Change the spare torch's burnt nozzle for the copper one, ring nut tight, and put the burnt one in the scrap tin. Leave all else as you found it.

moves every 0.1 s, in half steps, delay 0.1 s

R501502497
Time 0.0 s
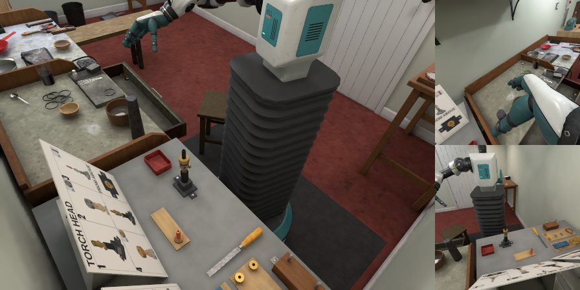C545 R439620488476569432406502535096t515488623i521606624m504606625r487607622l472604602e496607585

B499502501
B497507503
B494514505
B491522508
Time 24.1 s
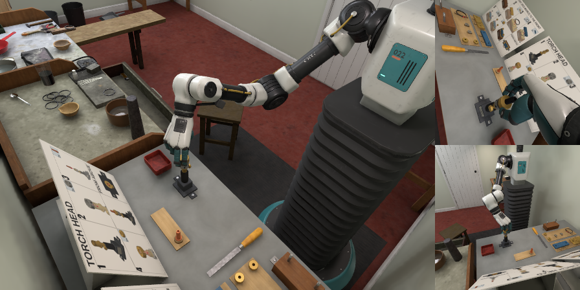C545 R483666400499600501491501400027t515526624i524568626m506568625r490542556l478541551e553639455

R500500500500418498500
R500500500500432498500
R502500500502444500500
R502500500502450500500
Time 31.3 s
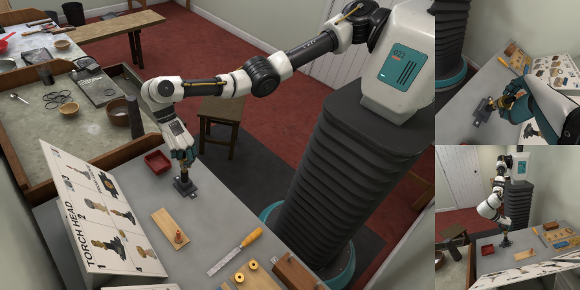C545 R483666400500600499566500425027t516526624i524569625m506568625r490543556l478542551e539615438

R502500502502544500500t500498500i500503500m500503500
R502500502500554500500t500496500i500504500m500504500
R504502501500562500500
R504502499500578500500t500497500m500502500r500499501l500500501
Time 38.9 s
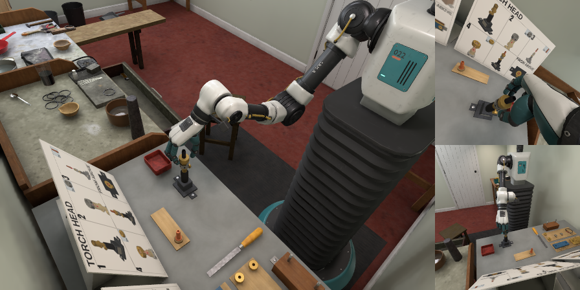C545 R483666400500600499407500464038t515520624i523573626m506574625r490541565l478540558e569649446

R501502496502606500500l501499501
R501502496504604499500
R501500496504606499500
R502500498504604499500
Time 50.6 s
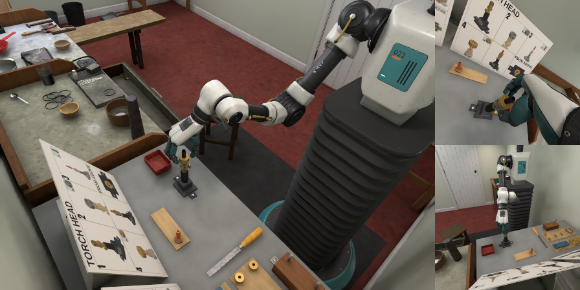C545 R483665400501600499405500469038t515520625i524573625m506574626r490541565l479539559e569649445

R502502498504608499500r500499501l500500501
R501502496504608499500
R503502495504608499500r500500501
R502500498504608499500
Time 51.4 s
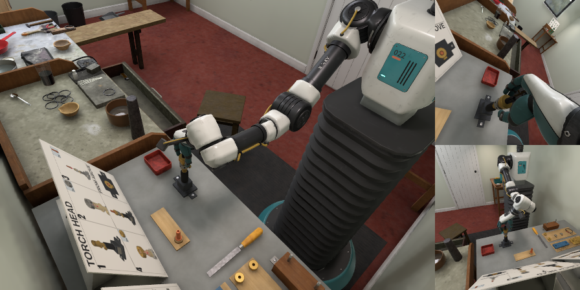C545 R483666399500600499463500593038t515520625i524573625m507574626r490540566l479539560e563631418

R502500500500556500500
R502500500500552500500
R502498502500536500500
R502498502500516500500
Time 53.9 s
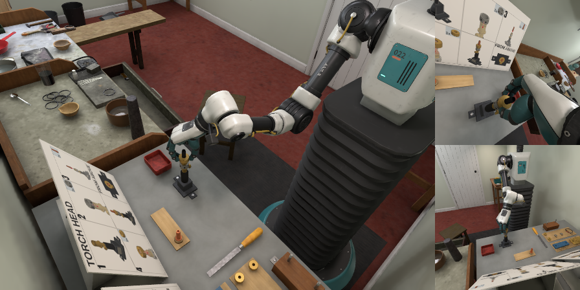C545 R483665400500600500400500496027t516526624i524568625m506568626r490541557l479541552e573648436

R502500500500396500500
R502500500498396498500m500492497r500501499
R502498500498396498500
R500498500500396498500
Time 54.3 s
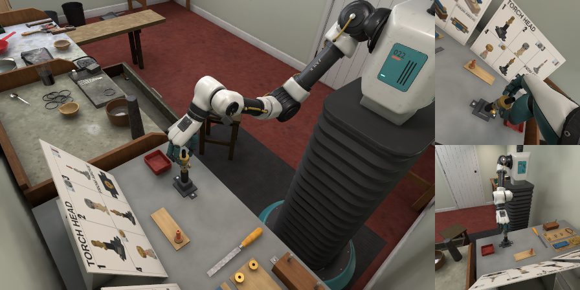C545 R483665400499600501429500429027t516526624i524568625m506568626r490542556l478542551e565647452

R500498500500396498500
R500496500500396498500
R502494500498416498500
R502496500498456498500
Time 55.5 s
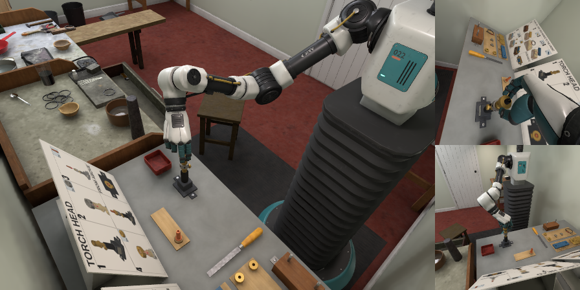C545 R483660400500600500517500401027t515526624i524568625m506568625r490542556l478542551e547632452

R509454492499502504500
R529468472491506514500
R551490449484512524500
R561518440479514529500
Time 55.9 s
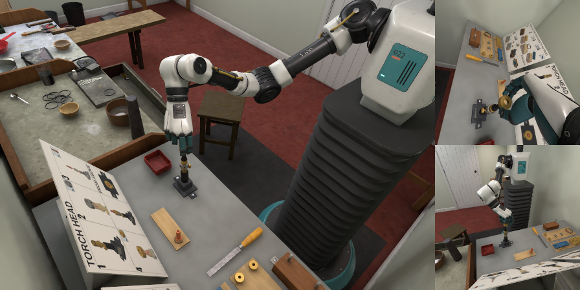C545 R485651398496600497515498401027t515526624i524568625m506568625r490542556l478542551e547632453

R558540443477514529500
R551562453477514529500
R543574461479514525500
R535588464486514511500
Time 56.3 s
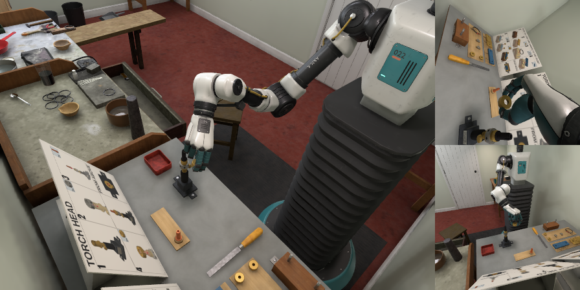C545 R496658386474595484506485401027t515526624i524568625m506568625r490542556l478542551e565648454

R530594465495516497500
R524596468507516482500
R517590474512514471500
R512584477518514468500
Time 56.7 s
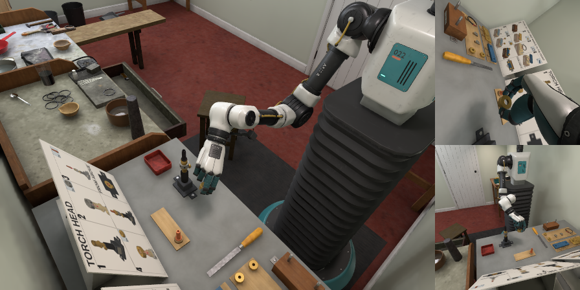C545 R502677379473595483495481402027t515526624i524568625m506568625r490542556l478542551e580655449

R510582480518514468500
R510578481517512472500
R507568486514510479500
R506550491508506488500
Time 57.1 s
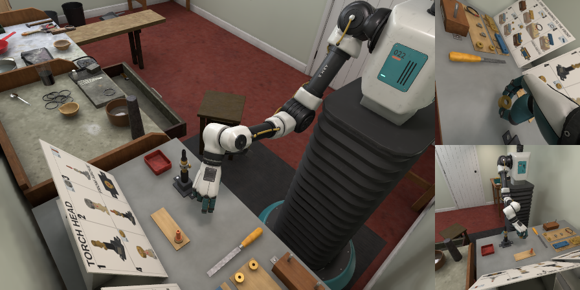C545 R504695375494600496483495402027t515526624i524568625m506568625r490542556l478542551e577652440

R504530497503502495500
R502516500
hold
hold
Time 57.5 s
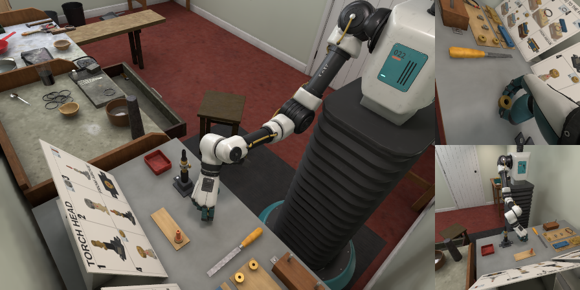C545 R505702374500600500480500402027t515526624i524568625m506568625r490542556l478542551e576650437

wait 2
Rt499510498i499496499m500495499
Rt500503500i500499500m500498500
Rt500499500i500501500m500501500
R502498500t500497500i500503500m500503500
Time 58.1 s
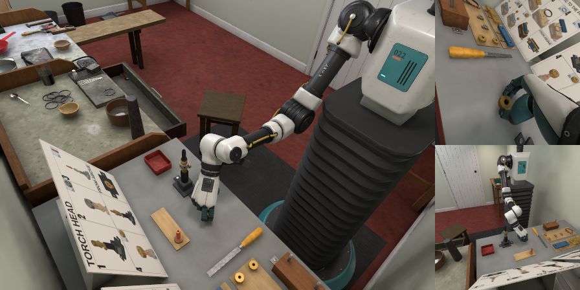C545 R505702374500600500480500402029t515525625i524568625m506569626r490542556l478542551e576650437

R501474504497504505500t500495500i500505500m500505500
R499446506492506510500t500495500i500506500m500506500r500500503l500499501
R496428511485510517500i500503500m500504499r500499504l501498505
R493420516480514522500i500501500m500501499r500500505l500499504
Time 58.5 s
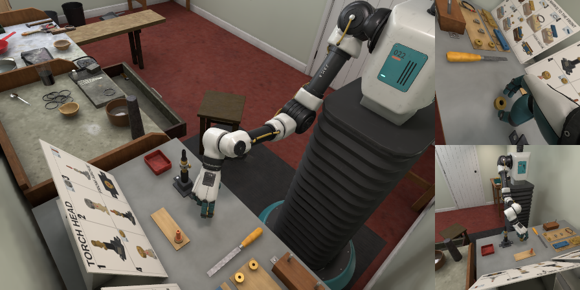C545 R505694375495600496478495403040t515520625i524574625m506575626r490542558l478541552e578652439

R492420520476516523500r500499504l500499503
R490420522476516523500r500500503l500500502
R488418523478516521500
R483416526479516517500r500500502l501500502
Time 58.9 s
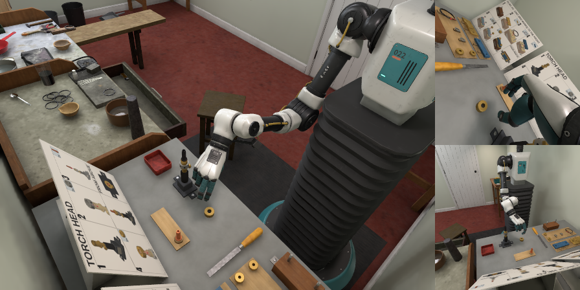C545 R502677379478596482469475408041t515519624i524574625m506575625r490541563l478540557e584656447

R476412532485516505500r500500502
R469412539491518494500l500500502
R459418547497520484500r500499501
R449434558502520479500r500499501
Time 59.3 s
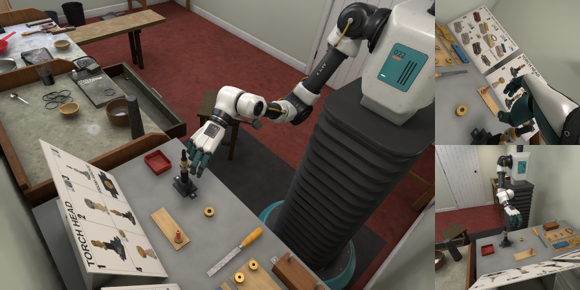C545 R496659386474593476458466416041t515519624i524574625m506575625r490541565l478540559e580656455

R440462567505520476500l501499501
R439488572507518476500
R461500547505512485500
R487500517
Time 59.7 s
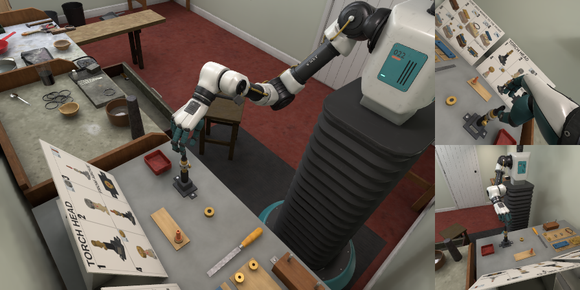C545 R484652400486597482443477421041t515519624i524574625m506575625r490540566l479539560e564648466

hold
R504502497
R502506498t500505500i500495500m500496500
R500520500
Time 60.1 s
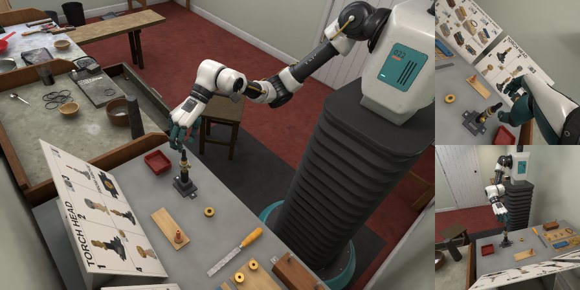C545 R484652401487598482442478422041t515519624i524574625m506575625r490540566l479539560e563647467

R502536498t500505500i500495500m500496500
R502542498t500505500i500495500m500496500
R504540497t500504500i500495500m500496500
R502524498t500505500i500495500m500496500
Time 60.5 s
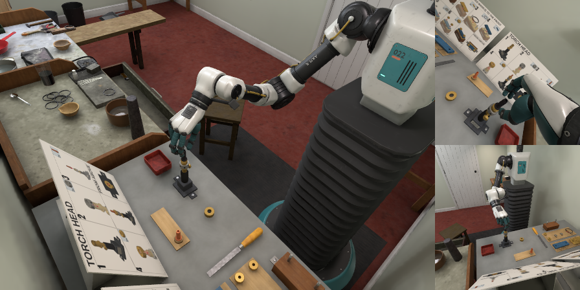C545 R484659401487598482442478422027t515526625i524567625m506569625r490540566l479539560e565648467

Rt500505500i500495500m500496500
Rt500505500i500495500m500496500
Rt500504500i500495500m500496500
Rt500505500i500495500m500496500
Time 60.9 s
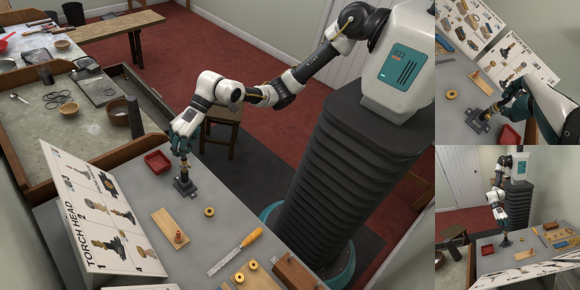C545 R484661401487598482442478422016t515531625i524561625m506564625r490540566l479539560e566649467

Rt500505500i500495500m500496500
Rt500505500m500496500
Rt500501500i500499500m500496501
R502502500t500502499i499497499m500500499
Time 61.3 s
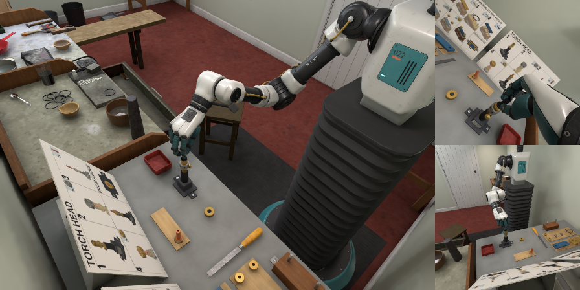C545 R484661401487598482442478422007t515535625i524557626m506559625r490540566l479539560e566649467

Rt500507497i499495498m500499498r500500499l500501499
Rt501511497i499494498m500498498r500500497l500500497
Rt501510497m500497499l501500497
Rr500500497l501500497
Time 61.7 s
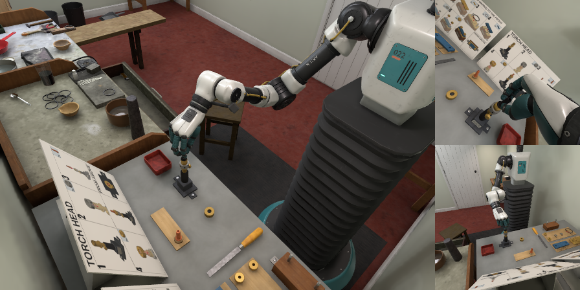C545 R484661401487598482442478422005t515537624i524556625m506559624r490540564l479539558e566649467

Rm500496498r500500497l501501497
hold
Rt501507498i498495498m500496499r500500497l500500498
R502498498l500500498
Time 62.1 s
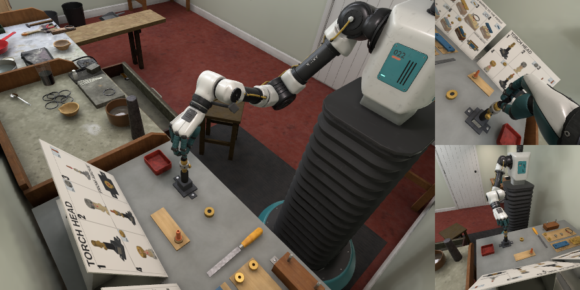C545 R484661401487598482442478422005t515538624i524555626m506559624r490540560l479540555e566649467

R502490498r500501497l500500498
R502482500
R502476500t502508497l500501498
R496476503500500502500
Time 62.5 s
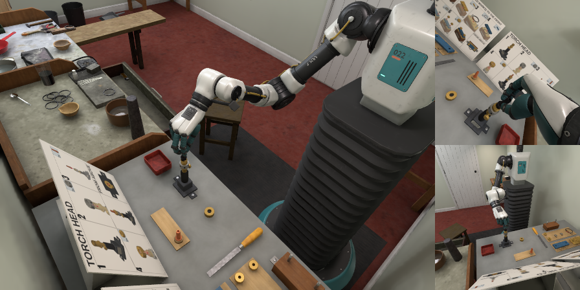C545 R484658401487598482442478422005t515537624i524555625m506559625r490541557l479540552e565649467

R474480522502502510500r499501499
R448490545504506518500
R433506559505508524500
R433524559505506525500r500501499l500501500
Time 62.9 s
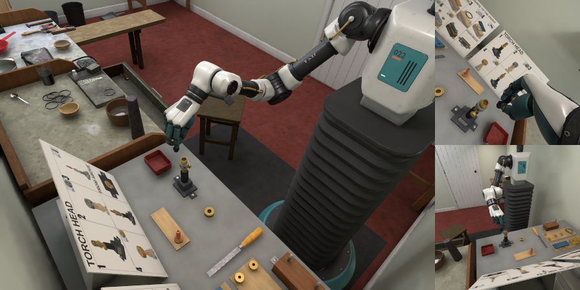C545 R476655407478596484442474423005t515537624i524555625m506558625r490542557l478541551e562646471

R438546554507506523500t502509497m499496498
R447562548507508523500t502511497i499494498
R455576540507508523500t502512497m500495498
R462584532506508521500
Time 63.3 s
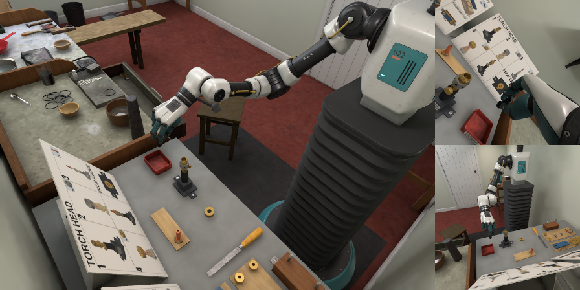C545 R462665419462592490443468424004t515538624i524555625m506558624r490543556l478542551e562645477

R467592527508508521500i498493498
R474590524508508519500t501511496
R486558513505504513500
hold
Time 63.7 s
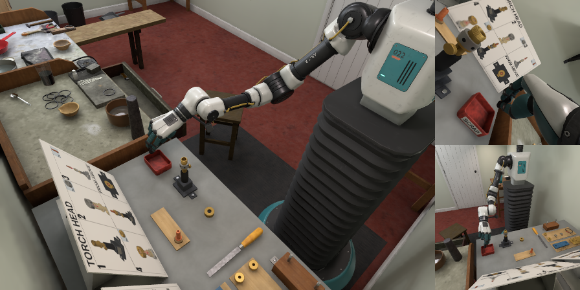C545 R455682425450587497443464426004t515538624i524555626m506558625r490543556l478542551e565648475

R502502498
Rt501507498i499495498m500497499r500501500
hold
hold
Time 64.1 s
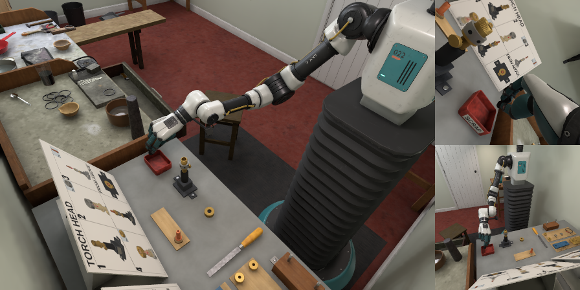C545 R455683425448586497444464425004t515537624i524555626m506558625r490543556l478542551e566648474

hold
R500502498
hold
hold
hold
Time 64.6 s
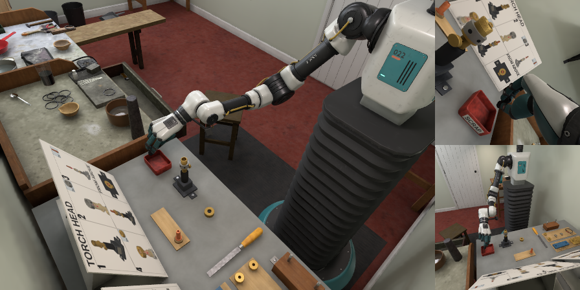C545 R454683425449586497444464425004t515537624i524555626m506558625r490543556l478542551e566648473

R502520500
R504540499
R504550499
R502546498
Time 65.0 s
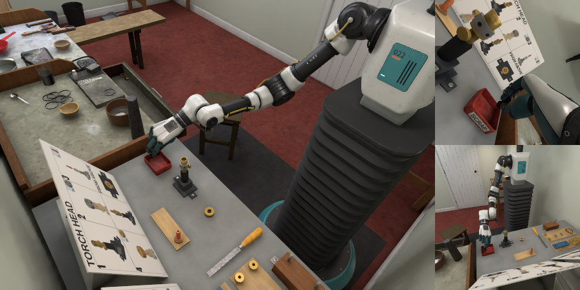C545 R455688425449586497444464425004t515537624i524555626m506558625r490543556l478542551e566649472

R502536498
R502524500
R502512500
hold
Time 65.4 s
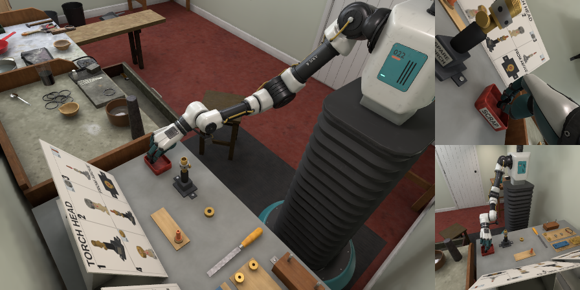C545 R455695425448586497444464425004t515537624i524555626m506558625r490543556l478542551e566649470

hold
hold
Rt501504499i499498499m500498499
Rt501500500i500499500m500499500
Rt500498500i500502500m500502500
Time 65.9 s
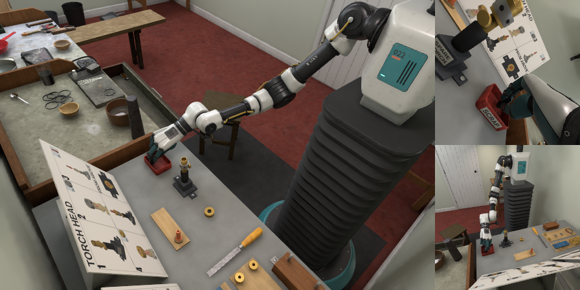C545 R455695425448586497444464425005t515537625i524555626m506558625r490543556l478542551e566649470

R502498498t500496500i500504500m500505500
R502476498t499490500i500513500m500511500r500499502l500499501
R501452496t500485499i500517499m500515500r500498505l500500503
R507432484497500496500t500489500i499512500m500509501r500499504l500499503
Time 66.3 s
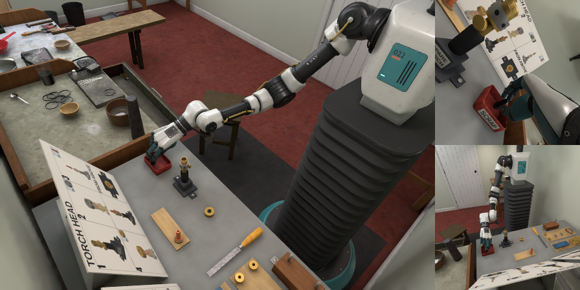C545 R455692424448586497444464425021t515529625i525564626m506567625r490543557l478541552e567649470

R514424469497500495500m500503500r500497504l501498505
R520420449496500493500r500498504l501498504
R524420436496500489500l500500503
R527424425496498489500r500500502l500500502
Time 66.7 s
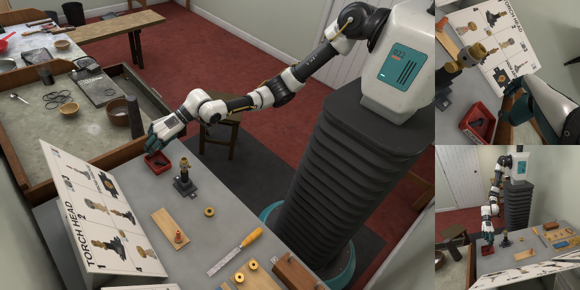C545 R458676417452588495443464426037t515521625i524573626m506573625r490540563l479539557e566649471

R530430418496498489500r500500502
R533444414496498489500
R534454407496498489500r500501501l501500501
R535472403495498487500
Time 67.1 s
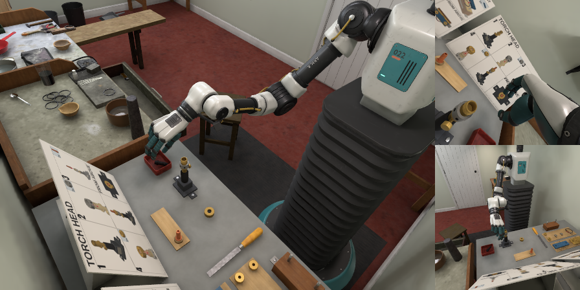C545 R464663400460591491441467427037t515521625i523573626m506573625r490540565l478539559e565649459

R538486398495498487500
R539508400495498487500
R537522402496498489500
R535540405498498488500
